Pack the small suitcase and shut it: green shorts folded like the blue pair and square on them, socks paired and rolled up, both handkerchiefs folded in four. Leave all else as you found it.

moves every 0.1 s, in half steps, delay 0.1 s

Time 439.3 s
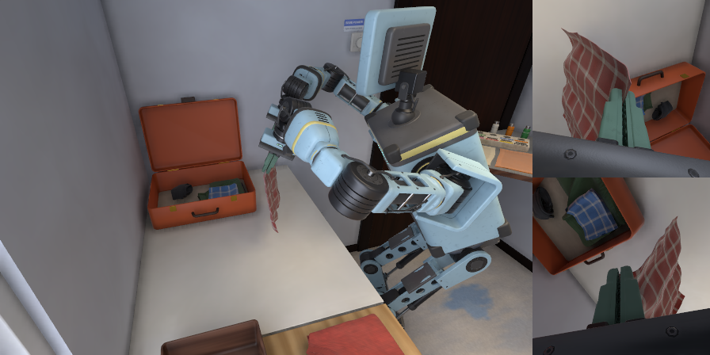C530 R491617507458590494591542497001e546573574 L489618449458590509409458504002e542588373

B560518567
B556516563
B551514557
B542512547
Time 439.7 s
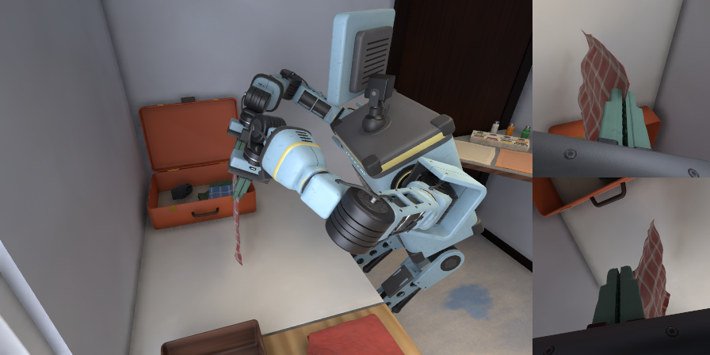C530 R462618471460591486590542515001e504573549 L472618413458591500410458486002e539588351

B531509535
B520505523
B509502510
hold
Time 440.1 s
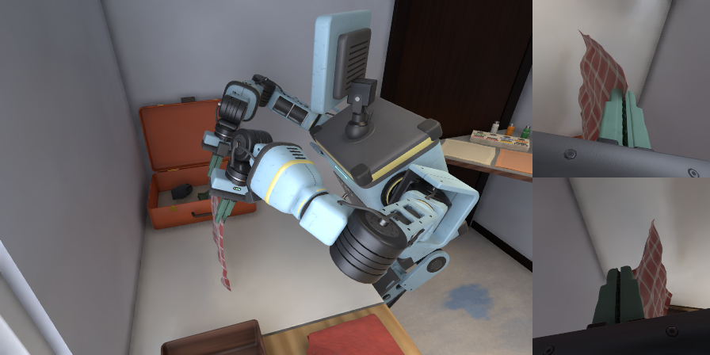C530 R451618451461591483588542523001e490573536 L466618395458591497412458478002e539588342

hold
hold
hold
hold
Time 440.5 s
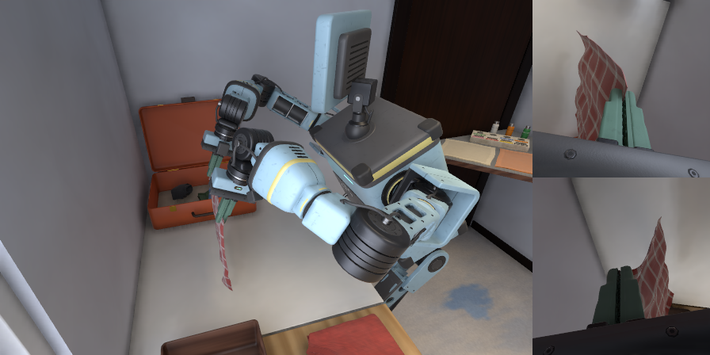C530 R452617452461590483588542523001e490573537 L467618396458591496412458478002e539588342

hold
hold
R500500500 L500500500
hold
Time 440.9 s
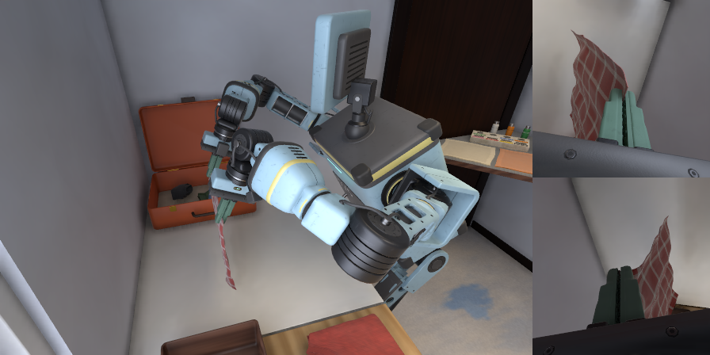C530 R452618452461590483588542523001e490573537 L466618396458591496412458478002e539588342

hold
hold
hold
hold
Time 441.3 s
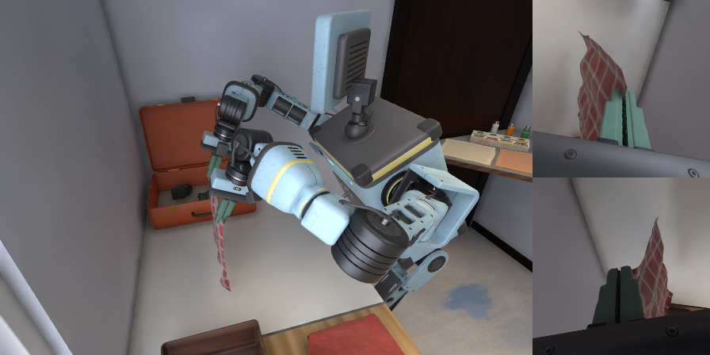C530 R451618452461590483588542523001e490573537 L466618396458591496412458478002e539588342

hold
hold
hold
hold
